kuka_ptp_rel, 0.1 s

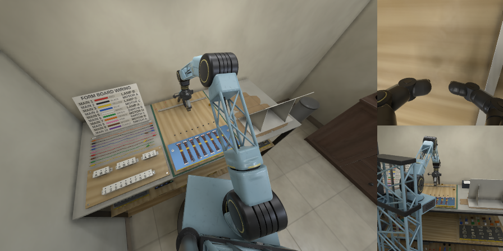R joints -21 56 7 73 -7 64 0, 759 316 52, -19 -9 -98, 85 48 -21, 27, tips 0 -26 158, 30 125 157, 0 24 161, -30 125 157. Torso joints 487. Base. Head 7 54. Camera 13 212 827, 59 7 -81, 12 -99 0

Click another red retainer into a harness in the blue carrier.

PTP_REL {A1 -0.02, A2 0.23, A3 -0.02, A4 0.01, A5 -0.01, A6 -0.23, A7 0.02}
GRIP(27.8)
